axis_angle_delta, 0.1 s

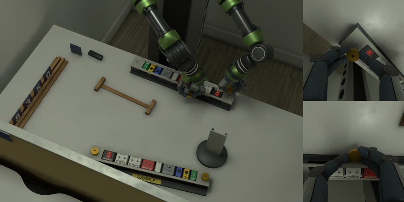R 314 166 71, 0 0 -100, 0 -100 0, 18, tips 0 -17 144, 12 18 146, -12 18 146. L 251 314 84, -4 -5 -100, 55 -84 2, 18, tips 0 19 145, 12 -16 146, -12 -17 146. Base. Camera 1329 261 1543, -53 -13 -84, -30 95 4

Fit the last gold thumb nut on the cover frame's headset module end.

right position: -1.2 -2.8 1.8; rotation: 0.01 0.00 1.00 34.3; gripper: 0.3; thumb: 0.0 1.3 -0.5; index: 0.0 -1.1 -0.4; middle: 0.0 -1.1 -0.4
left position: 0.0 0.0 0.0; gripper: 0.4; thumb: 0.0 -1.3 -0.5; index: 0.0 1.1 -0.4; middle: 0.0 1.1 -0.4
base: 0.0 0.0 0.0
